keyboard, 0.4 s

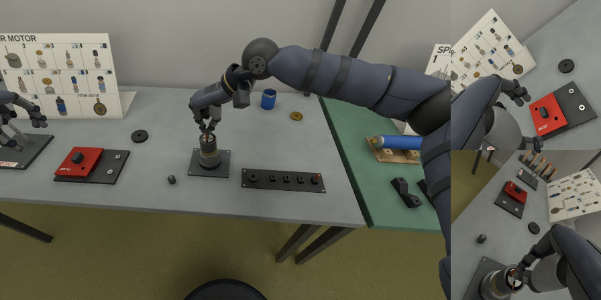R -53 361 377, -8 100 -1, -98 -7 20, 0, tips 15 38 125, 17 51 125, 7 45 63, -10 43 56, -22 41 51. L -432 307 306, 1 100 0, 1 0 -100, 56, tips 15 -11 124, 24 -82 126, 7 -82 125, -10 -41 66, -21 -39 59. Base. Head 0 50. Camera 529, 0 76 64, 100 0 0

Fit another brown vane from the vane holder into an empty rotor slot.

R> f6 w1 k1 l1
